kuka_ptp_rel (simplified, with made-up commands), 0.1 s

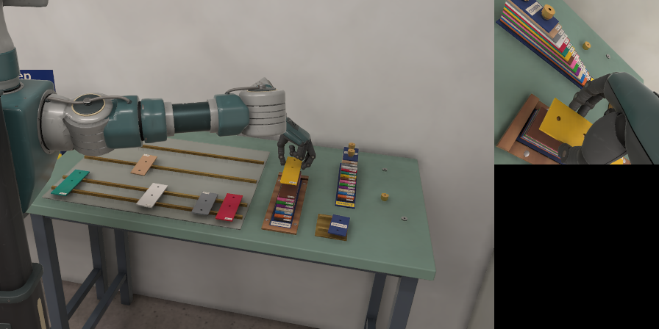R joints 110 80 -125 85 -121 89 -72, 432 -609 77, -5 0 -100, -19 -98 1, 42, tips 14 17 124, 23 74 125, 7 74 125, -10 41 63, -21 39 57. Torso joints 683. Base. Camera -862 -474 768, 88 0 -48, 2 -100 4

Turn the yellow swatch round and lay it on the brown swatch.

PTP_REL {A1 -0.12, A2 -0.15, A3 -0.02, A4 -0.19, A5 0.08, A6 -0.14, A7 0.01}
GRIP(27.7)
